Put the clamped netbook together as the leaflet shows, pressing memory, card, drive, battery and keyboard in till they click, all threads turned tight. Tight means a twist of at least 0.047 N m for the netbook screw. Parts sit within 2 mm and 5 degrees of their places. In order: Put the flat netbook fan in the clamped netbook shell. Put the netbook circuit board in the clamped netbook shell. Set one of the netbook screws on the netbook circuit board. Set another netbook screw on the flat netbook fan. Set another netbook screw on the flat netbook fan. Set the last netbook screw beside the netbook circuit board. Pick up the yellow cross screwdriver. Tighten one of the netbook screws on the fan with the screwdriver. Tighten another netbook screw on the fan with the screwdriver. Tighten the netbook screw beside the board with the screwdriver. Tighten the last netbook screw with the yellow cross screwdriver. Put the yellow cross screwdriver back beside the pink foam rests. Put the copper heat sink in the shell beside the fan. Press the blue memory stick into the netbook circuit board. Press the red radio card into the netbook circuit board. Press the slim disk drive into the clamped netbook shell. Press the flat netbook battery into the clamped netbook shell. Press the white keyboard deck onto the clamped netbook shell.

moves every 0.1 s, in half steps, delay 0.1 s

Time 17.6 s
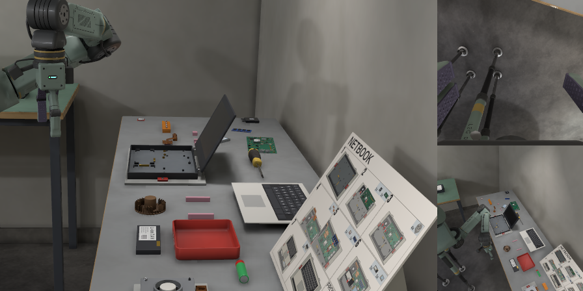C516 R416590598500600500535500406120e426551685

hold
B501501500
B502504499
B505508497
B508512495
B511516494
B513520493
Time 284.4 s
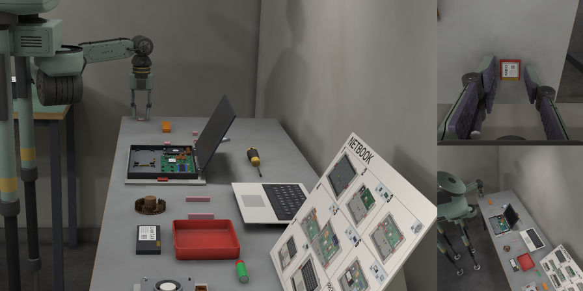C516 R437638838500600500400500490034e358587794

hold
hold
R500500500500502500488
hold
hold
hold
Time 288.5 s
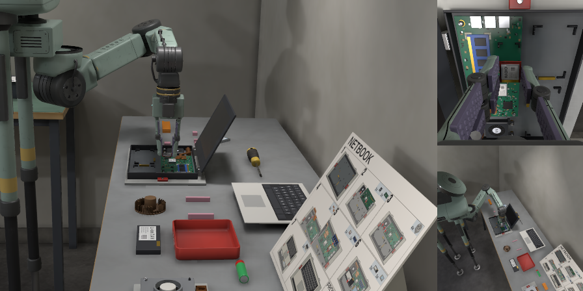C516 R472626686500600501400500491026e450561775

R503524493
R500508497
hold
hold
hold
R501504502
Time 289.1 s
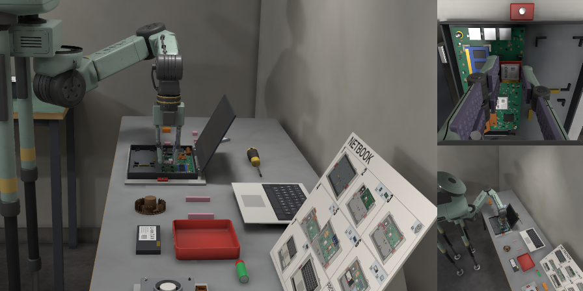C516 R472630685500600500400500491026e453563773

R501508502
R500512500500498500500
R500512500
R500510500
R500510500
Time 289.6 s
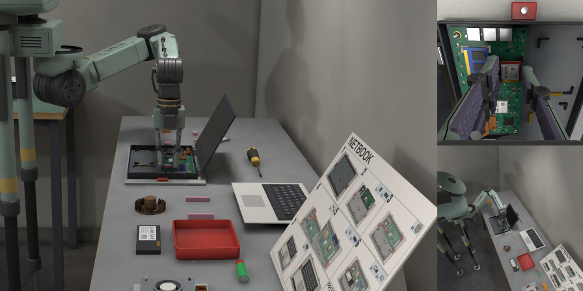C516 R473632685500600500400500490026e454564773

R500510500
R500510500
R500510500
R500500500
hold
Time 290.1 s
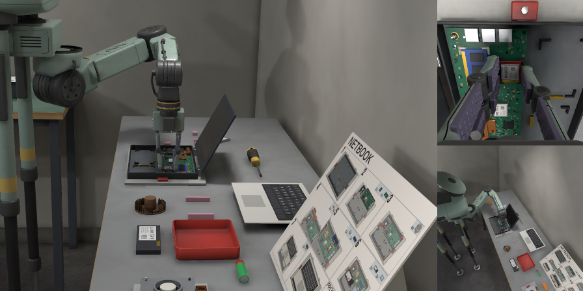C516 R472634685501600500400501490026e454565773

hold
hold
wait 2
R500500500500500500510
R500500500500500500505
hold
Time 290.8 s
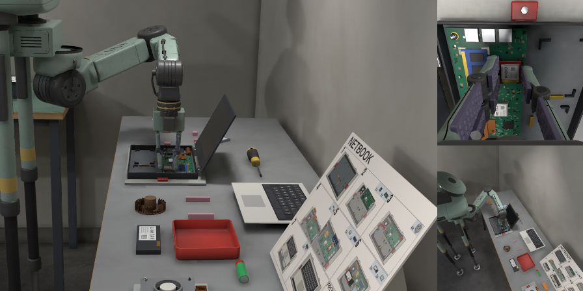C516 R472634685500600500400500490027e454565773

hold
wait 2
R500496500
R499492498
R500492500
hold
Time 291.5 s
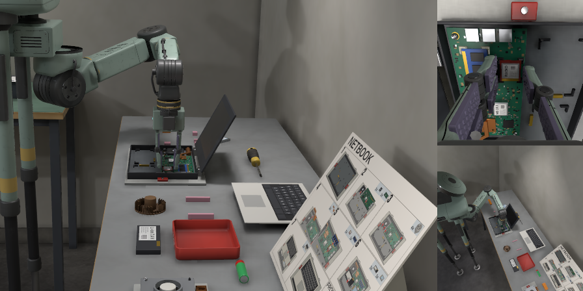C516 R472633685500600500400500490031e454564773

hold
hold
R500500500500500500483
hold
hold
hold
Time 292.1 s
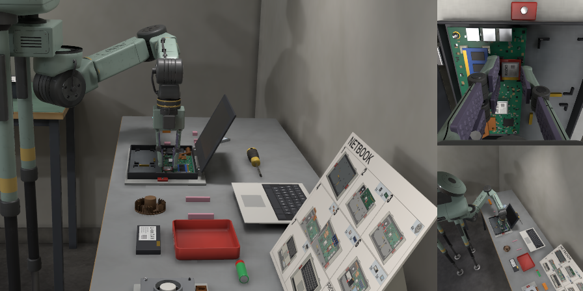C516 R472633685500600500400500490022e454564773

hold
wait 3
R500502500
R500506500
R500508500
R499508498
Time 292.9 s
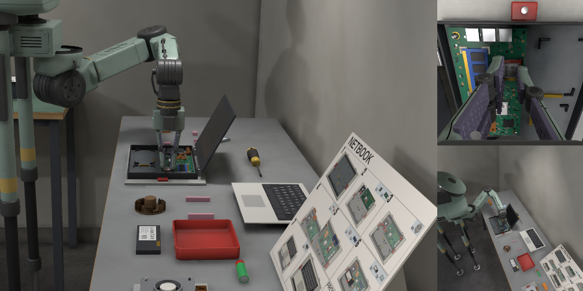C516 R472633685500600500400500490014e454565773

R499508498
R500510500
R500514500
R500518500
R500520500
R500522500
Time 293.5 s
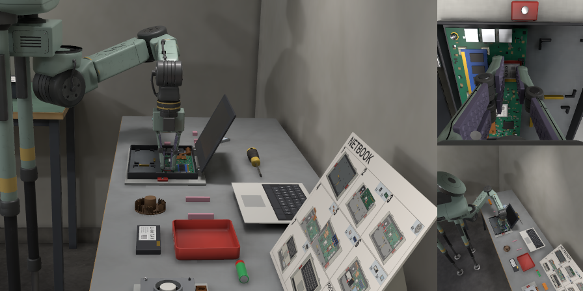C516 R472634685501600500401501490014e454565773

R500526500
R500530500
R500534500
R503502500
R502502499
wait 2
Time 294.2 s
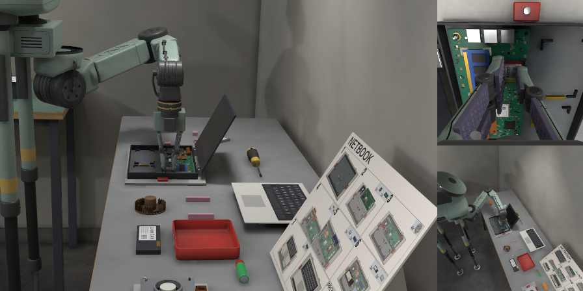C516 R473634685500600500400500490014e455566773

hold
hold
R498476504500500500540
R497450512500498500540
R501438532500482500540e462470522
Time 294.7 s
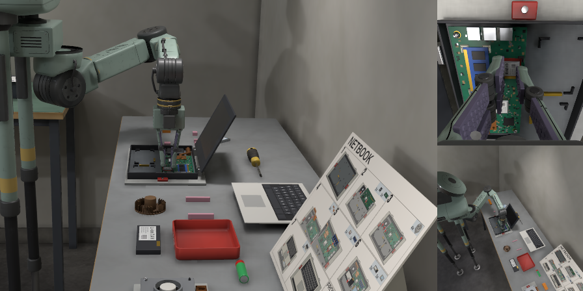C516 R472631685500600500401500490016e454565773

R501444553500462500540e441468538
R504450578498444501540e417474552
R508456600500434500500e398480561
R513466614501428502500e394484554
R520474616501424502500e398488543
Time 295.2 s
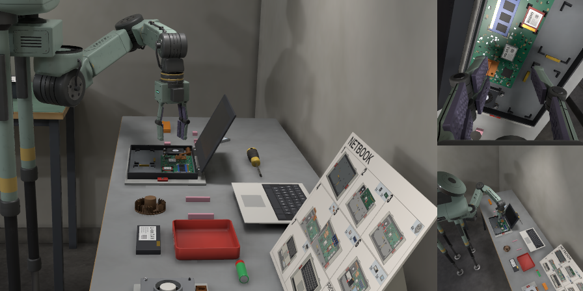C516 R474617705501600500414500449057e436558784

R529486619501424502500e408492534
R536494622500424500500e419494524
R539500622500424500500e441522525
R539500620503424500500e459530522
R542504620503424500500e467514512
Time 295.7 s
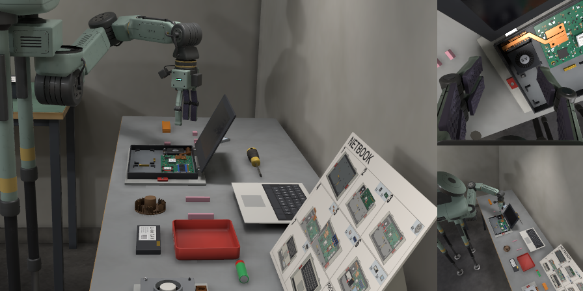C516 R482614736500600499468499405066e413559794

R545506618503424500500e474498504
R552516610502424499500e493496500
R559526600502426499500e512502499
R562536583502432499500e529506496
R562540569503440500500
